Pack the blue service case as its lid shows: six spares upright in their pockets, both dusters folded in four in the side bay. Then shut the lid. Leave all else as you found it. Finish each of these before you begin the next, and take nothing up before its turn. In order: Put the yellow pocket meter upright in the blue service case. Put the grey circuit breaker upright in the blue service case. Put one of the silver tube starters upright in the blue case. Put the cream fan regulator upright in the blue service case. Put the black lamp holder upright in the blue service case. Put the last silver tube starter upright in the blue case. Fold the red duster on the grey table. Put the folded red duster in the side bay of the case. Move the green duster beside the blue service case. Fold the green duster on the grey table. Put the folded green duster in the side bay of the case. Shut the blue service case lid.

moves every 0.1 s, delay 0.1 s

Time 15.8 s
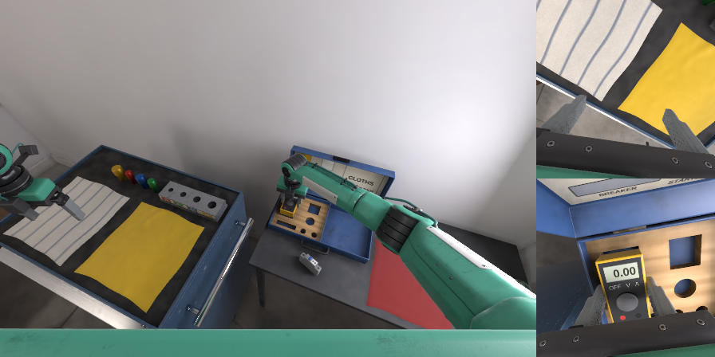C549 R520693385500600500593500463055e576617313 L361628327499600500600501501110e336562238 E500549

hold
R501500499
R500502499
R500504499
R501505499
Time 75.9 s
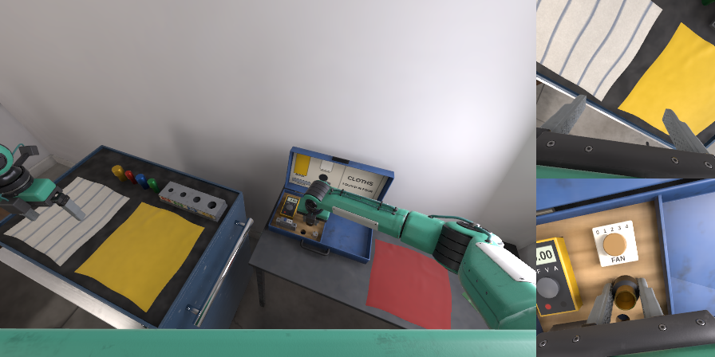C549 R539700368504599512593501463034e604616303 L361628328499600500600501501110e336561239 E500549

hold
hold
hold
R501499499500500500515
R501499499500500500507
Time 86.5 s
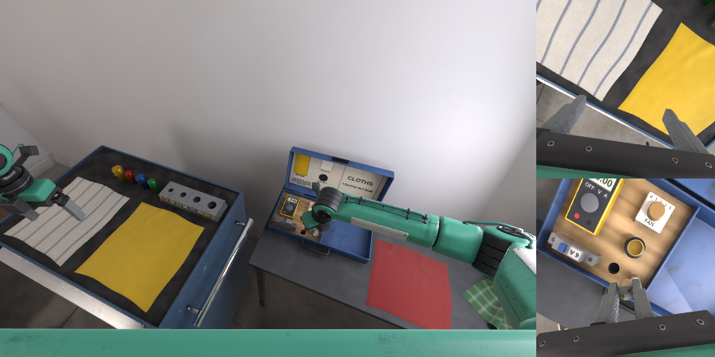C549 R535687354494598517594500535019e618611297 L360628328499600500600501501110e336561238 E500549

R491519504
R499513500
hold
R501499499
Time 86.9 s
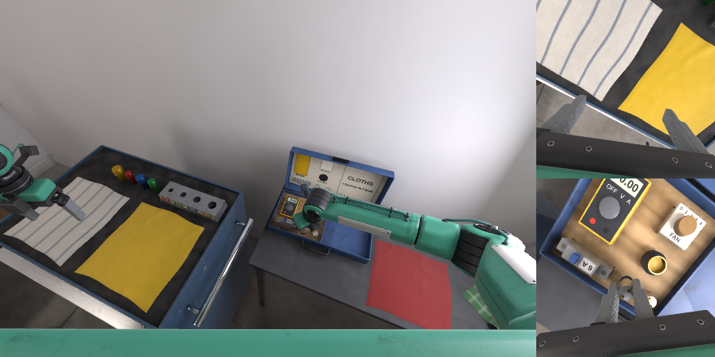C549 R530693357493598516591500541019e611614300 L361628328499600500600501501110e336561238 E500549

hold
hold
hold
R502499499
R503499499
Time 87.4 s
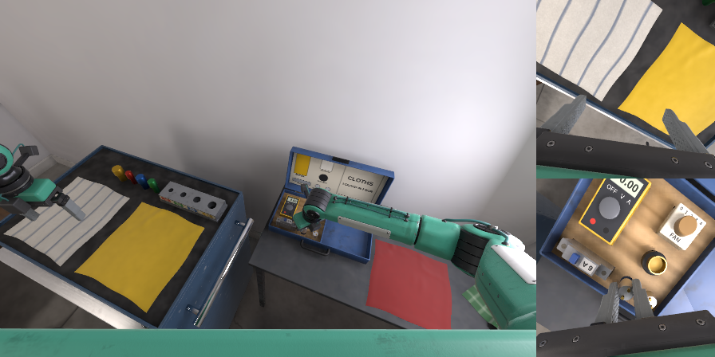C549 R530693357493598516591500541019e611614300 L361628328499600500600501501110e336561238 E500549

hold
hold
hold
R500500499
R500503500
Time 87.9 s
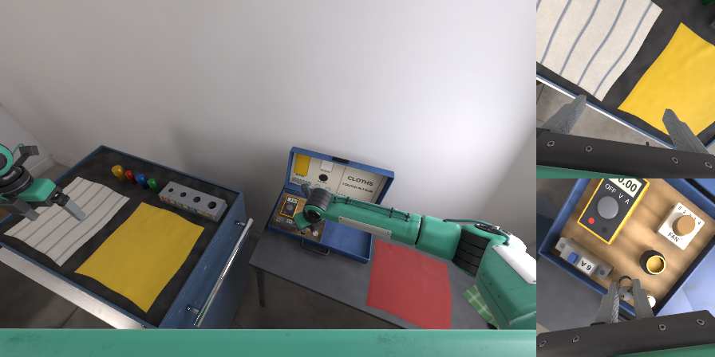C549 R531693357493598516591500541019e611614300 L361628328499600500600501501110e336561238 E500549

R500505500
R500505499
R500504499
R501504499
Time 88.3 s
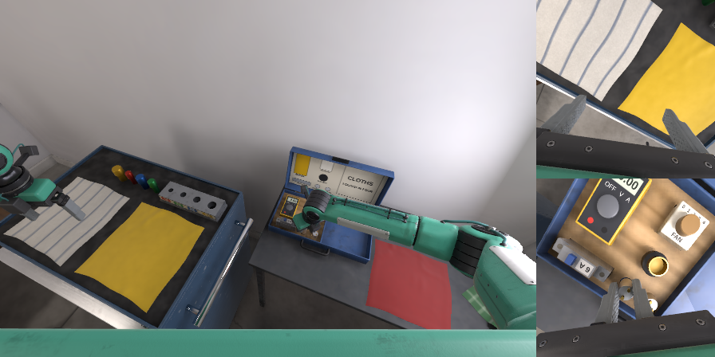C549 R531695357493598516591500541019e610615300 L361628328499600500600501501110e336561238 E500549

R501505499
R501505499
R501505499
R501505499
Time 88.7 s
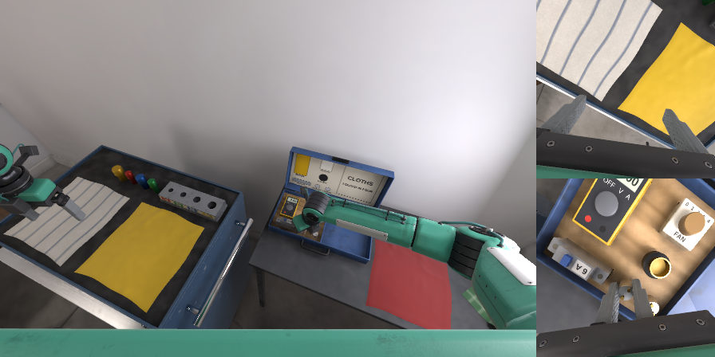C549 R531697357493598516591500541019e610616299 L361628328499600500600501501110e336561238 E500549

R501505499
R501505498
hold
hold
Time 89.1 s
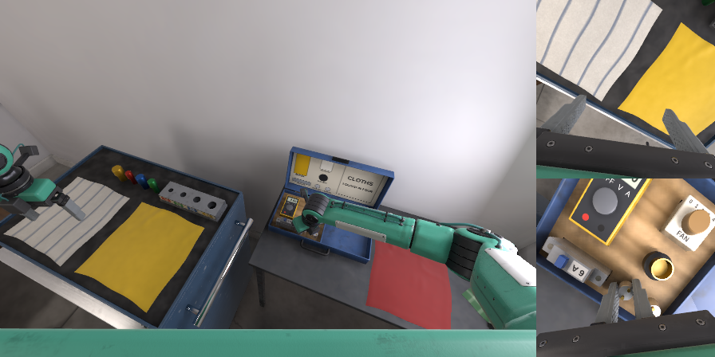C549 R531699357493598517591500541019e609617299 L361628328499600500600501501110e336561239 E500549

R501499499500500500500
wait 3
R501499499500500500514 L510500496500503500495e501502502
R501499499500500500507 L519502495500506500500e501515502
L523502495500507500491e502528501
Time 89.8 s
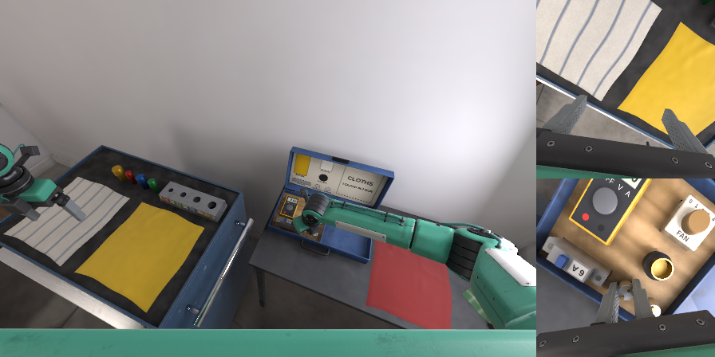C549 R531699357493598516591500541027e609617299 L362629327499600499600501499105e336561239 E500549

R501490499 L534506494500511500500
R500478500 L548508494501515500492
R503469502500502501500 L556509493501517500500
R507465505499506501500 L558509492500518500491
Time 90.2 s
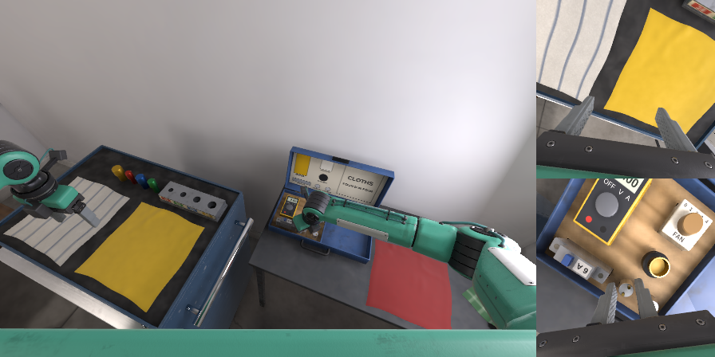C549 R531695357493598517591499541026e610615299 L376631326499600500599501483088e338575241 E500549

R509473506498515501500 L558509493500519500500
R506488504497524501504e497500502 L557510494500518500492
R505496503497529501500e494504500 L557510493500518500500
R505496503498530502500e494506499 L557510493500518500491e522530531
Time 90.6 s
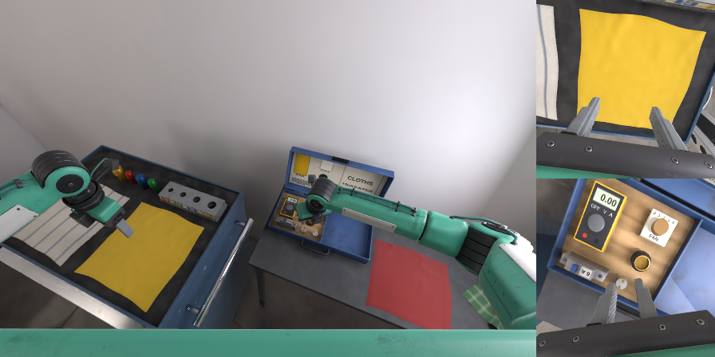C549 R533684359495599515598502520030e612613300 L401636323499600500590501457071e345594251 E500549

R506497502497529502500 L556510493500517499500e520520534
R507497503497529501503 L557510492500518499492e521516537
R507497504497529501500 L557510492500518500500e523513540
R507498504498530502500 L557510493500518500491e527512542
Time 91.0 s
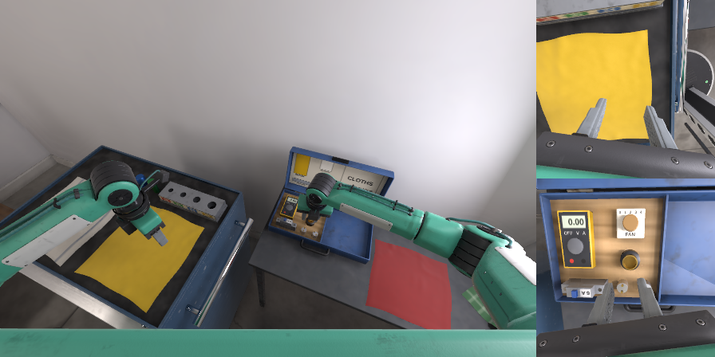C549 R535683361499599512597504476033e610615299 L425641321499600500576500435054e354605265 E500549

R507499504498529502500 L556510495500518499500e530512541
R508499505497529501504 L556511496500518499495e533511541
R507498505497529501500 L554513502500516499500e539513538
R507499504497529501500 L552515511500514499500
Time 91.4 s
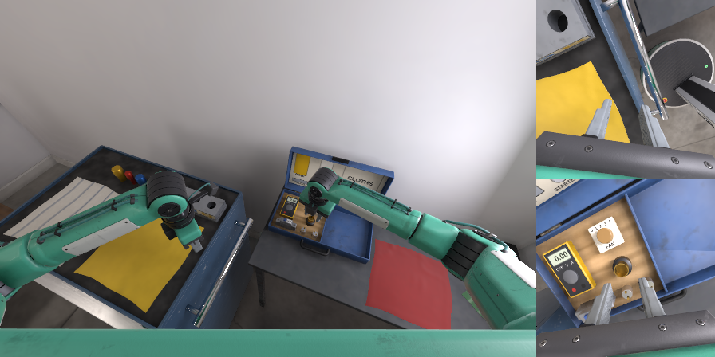C549 R538683363501600507577504437037e607618298 L450646319499600500555500417040e367610283 E500549

R507499504498529502500 L547518522500511500500
R507499504498528501503 L542520530501508500500
R505499503498523501500 L539521535501507499500
R503499502498517501500 L537522537500507499500
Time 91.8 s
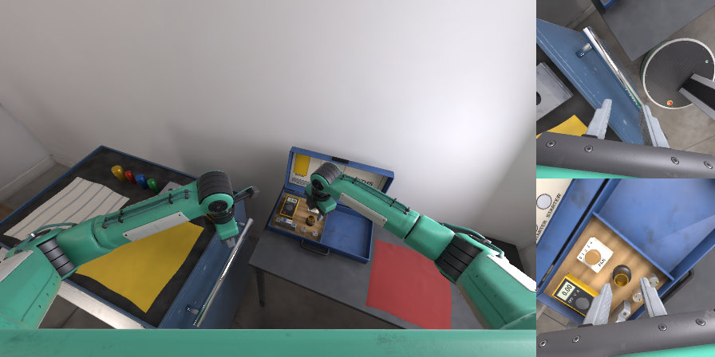C549 R541683365501600502543501410040e605621297 L470654328499600500540500408040e385616297 E500549

R502498501499510501500 L536522538500506499500
L535521538501506499500
L529517531501505500500
L521512523501503500500
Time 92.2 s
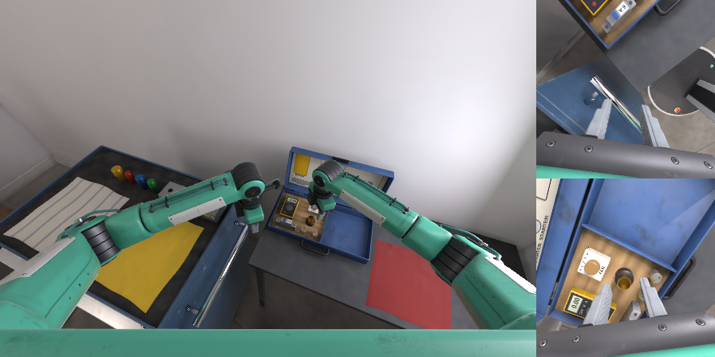C549 R542682366500600500527500404040e604622296 L484663343500600499532499405040e402617306 E500549

L511506513501502499500
hold
hold
R499499499
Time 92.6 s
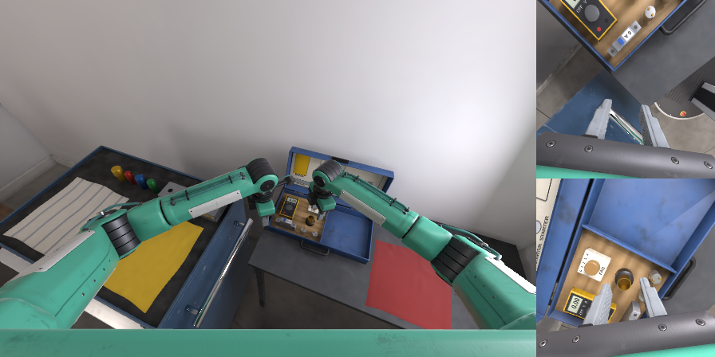C549 R542682366500600500528500404040e603622296 L492668351500600500527500404040e409617309 E500549

hold
hold
R499499499
R498499499 L499499498
hold
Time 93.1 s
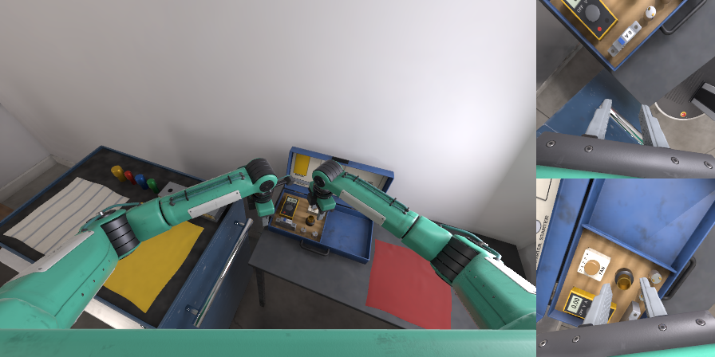C549 R542682366500600500528500404040e603622296 L491668351500600500527500404040e409617309 E500549

hold
hold
B500500498
B500498490
B499494478
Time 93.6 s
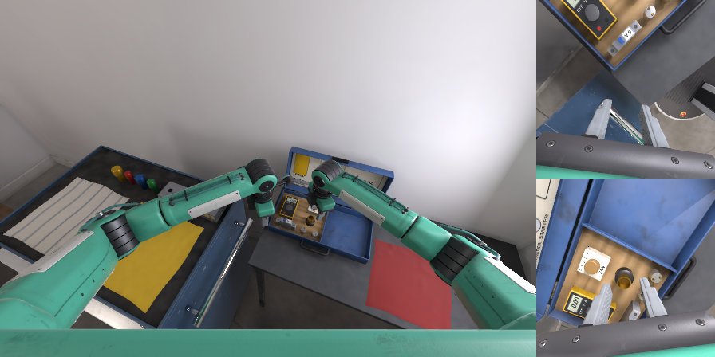C549 R541682366500600500528500404040e603622296 L491668351500600500527500404040e409617309 E500549

R501499499 B499491465
B499488454
B498485443
B498483434
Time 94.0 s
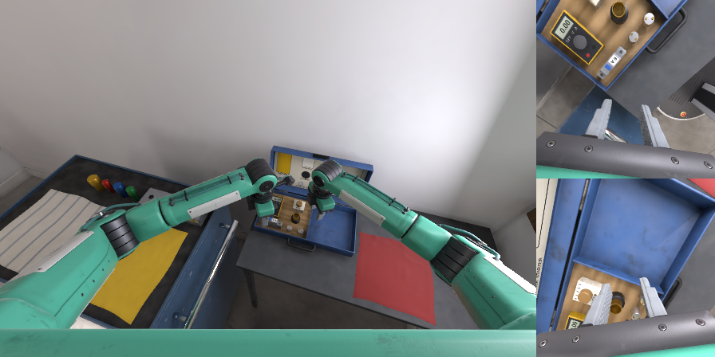C549 R542682366500600500528500404040e604622296 L492668351500600500527500404040e410617309 E500549

B498482429
B497481425
B497480423
B497481424
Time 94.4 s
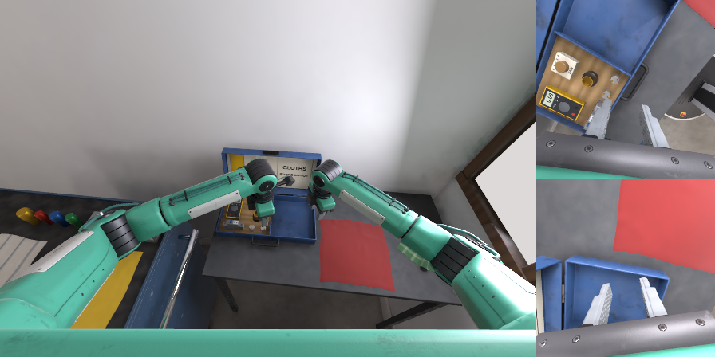C549 R541682366500600500528500404040e603622296 L491668351500600500527500404040e409617308 E500549

B497482428
B498483435
B498485444
B498489454
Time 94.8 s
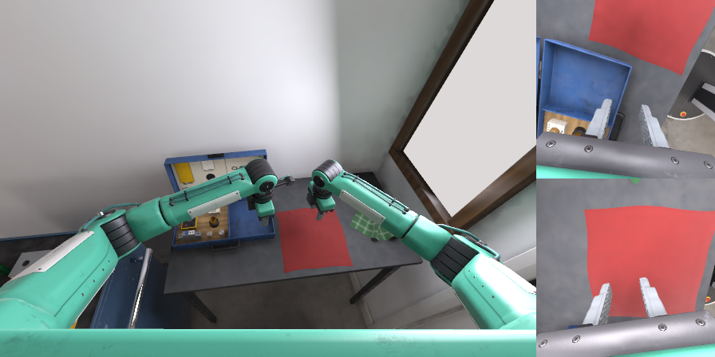C549 R541682366500600500528500404040e605622294 L491668351500600500527500404040e412617311 E500549

B499492464
B500494478
B500497491
hold
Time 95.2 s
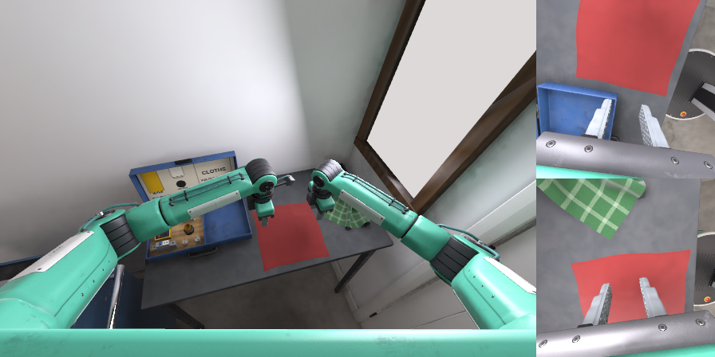C549 R541682366500600500528500404040e602622297 L491668351500600500527500404040e408617309 E500549

hold
hold
hold
hold
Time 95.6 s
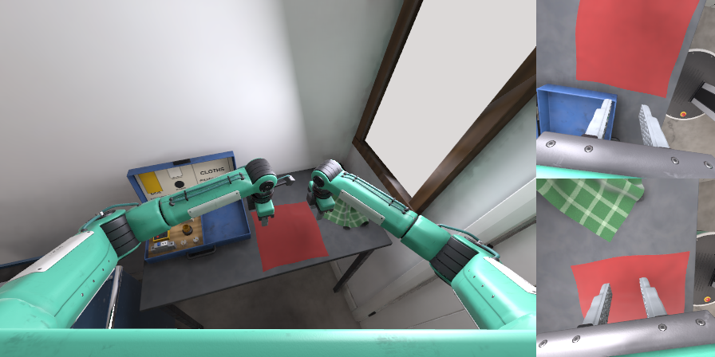C549 R541682366500600500528500404040e603622296 L491668351500600500527500404040e409617309 E500549

R500507498 L499512500
R499516497500501500500 L497526501500501500500
R499526495500502500500 L496539501
R499531494500502500500 L496546502500501500500
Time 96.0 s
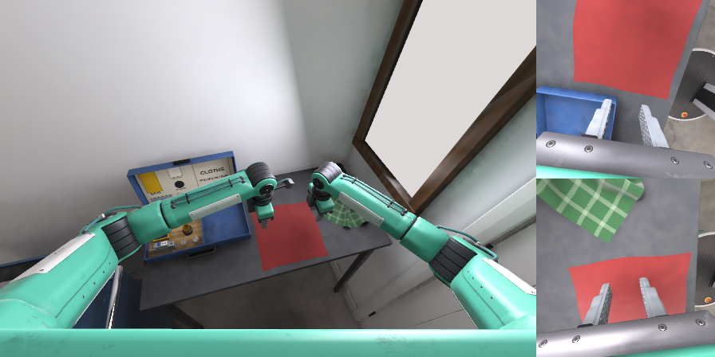C549 R541686366500600500527500404040e602623296 L491673352500600500527500404040e409619308 E500549

R499532495 L496551502
R499529496501501500500 L497548502501501500500
R500522497 L498540501
R500514498 L499529500
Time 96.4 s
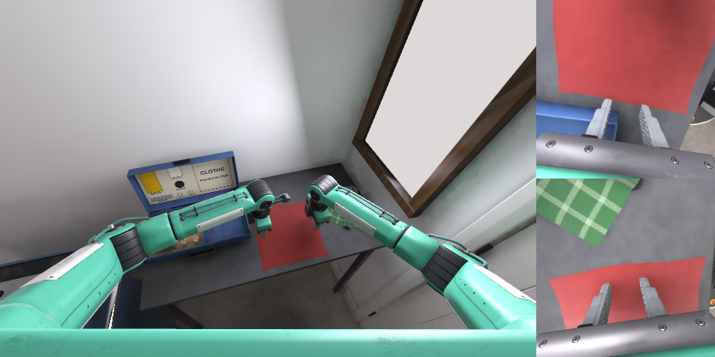C549 R541700364500600500525500403040e599628293 L489695353499600499525500403040e413625303 E500549

R499510499500500500500 L499520499
R499509499 L500514499
R500505499 L500507499
hold
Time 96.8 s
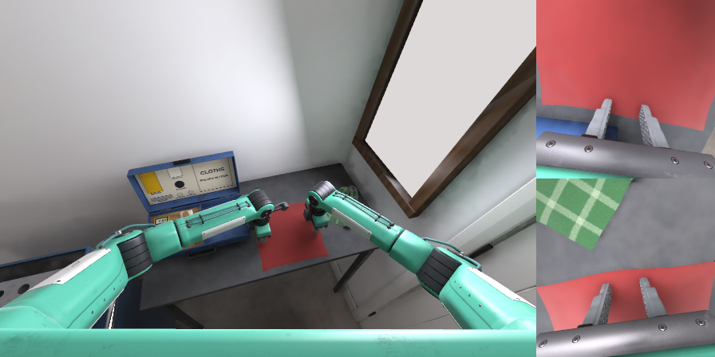C549 R541705364500600500525500403040e597629292 L489705353499600500525500403040e415627301 E500549

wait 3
L500499500
hold
hold
L500499500
hold
hold
L500501499
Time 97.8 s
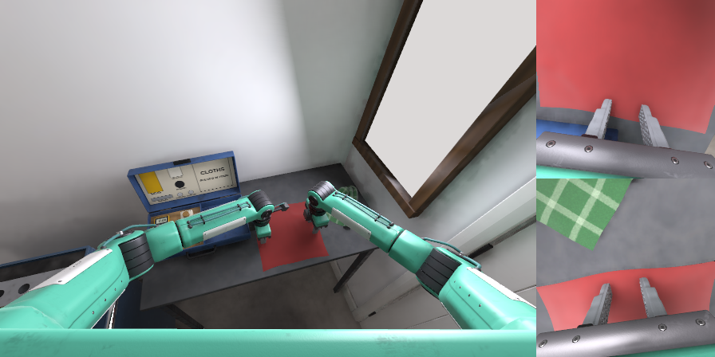C549 R541705365500600500525500403040e597629293 L489705353500600500525500403040e416627302 E500549

L500502499
hold
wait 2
L499502500
L500503500
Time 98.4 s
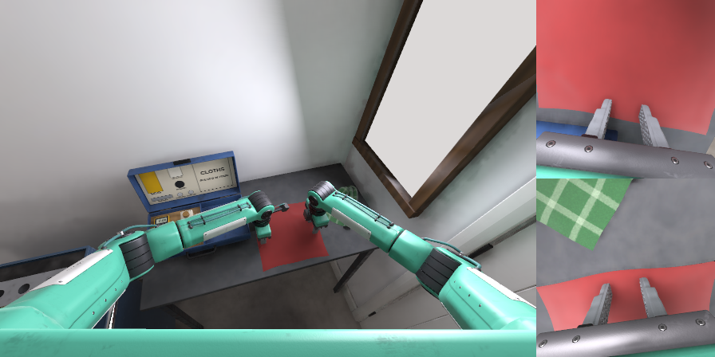C549 R541705365500600500525500403040e597629293 L489706353500600500525500403040e416628302 E500549

hold
L499503499
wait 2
R500503499500500500490 L499503499500500500490
R500503499500500500490 L499504499500500500490
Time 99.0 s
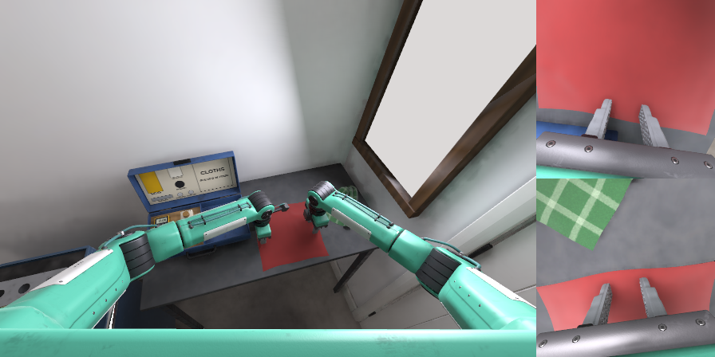C549 R541705365500600500525500403040e597629293 L489706354499600500525500403040e416628302 E500549

R500503499500500500490 L500504499500500500490
R501503499500500500490 L500504499500500499490
R501503499500500500490 L499504499500500499490
R501503499500500500490 L499504499500500500490
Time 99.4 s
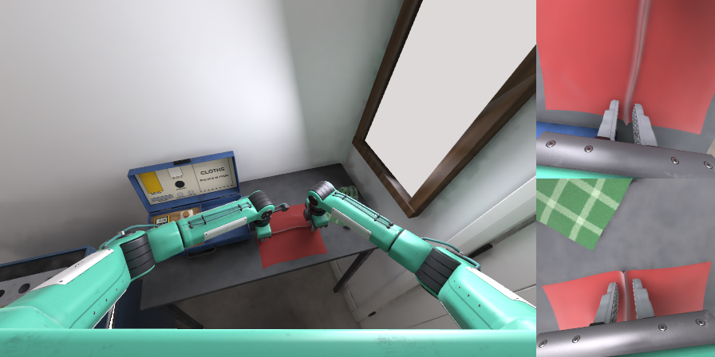C549 R541705365500600500525500403021e597629293 L489706354500600500525500403021e417628302 E500549

R500503499500500500490 L499504499500500500491
R500503499500500500494 L499504499500500500494
R500503499500500500495
hold
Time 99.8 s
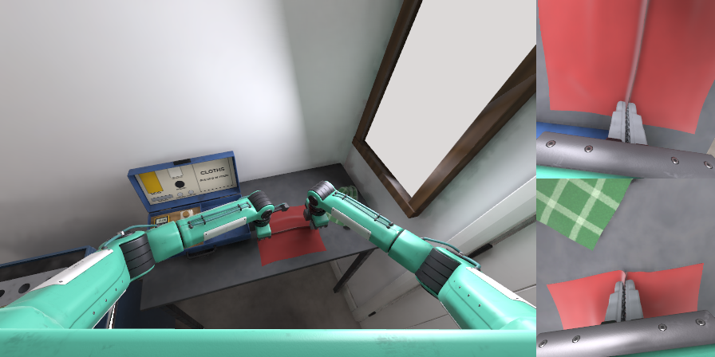C549 R541705365500600500525500403002e597629293 L489706354500600500525500403003e416628302 E500549

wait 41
R501504499 L499505499
Re500498502
R501505499 L499506499
hold
R501504499 L499505499
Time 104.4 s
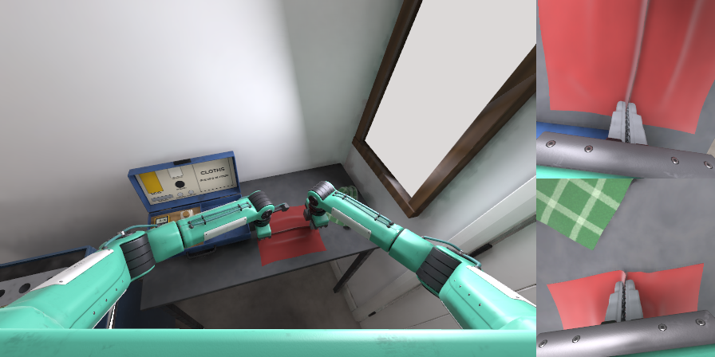C549 R541705365500600500525500403002e597629294 L490706354500600500525500403003e417628302 E500549

R501502499 L499503499
R501499499 L499500499
R501495499 L499495499
R500489499 L499489499
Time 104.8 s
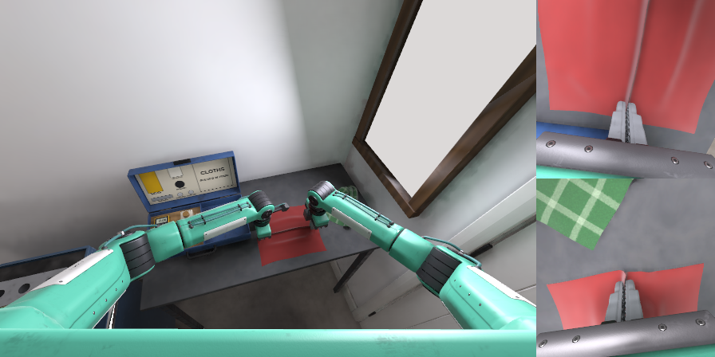C549 R541705365500600500525500403002e597629293 L489706353500600500525500403003e416628302 E500549

R499487498 L499488498
R500492498
hold
hold
